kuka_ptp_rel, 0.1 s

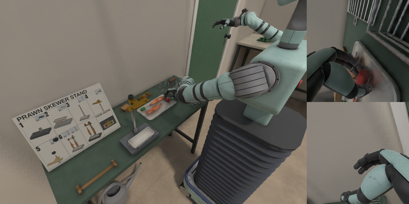R joints 6 78 17 111 127 -50 66, 447 -328 470, 20 93 -31, 98 -21 0, 49, tips 13 8 105, 20 71 105, 5 70 105. L joints 53 9 -71 62 39 -103 92, 515 73 20, 0 53 -85, -100 0 0, 26, tips 13 -20 104, 20 -60 105, 5 -58 105. Torso joints 374. Base. Camera -71 770 727, 57 -53 -63, -69 -72 -2

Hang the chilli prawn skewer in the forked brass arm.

R: GRIP(49.7)
L: GRIP(19.3)
L: SET_thumb({thumb_x 0.1, thumb_y -1.8, thumb_z 0.0})
L: SET_middle({middle_x 0.0, middle_y 1.5, middle_z 0.0})
